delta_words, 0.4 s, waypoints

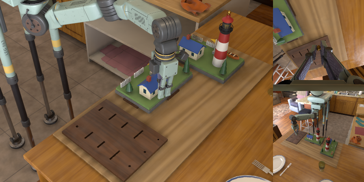R 89 784 853, 0 100 0, 44 0 -90, 11. Base. Camera 996, 0 68 74, 100 0 0

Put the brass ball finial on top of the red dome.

R right 12 up 79 away 75 tipaway 0 close 4 B499500500
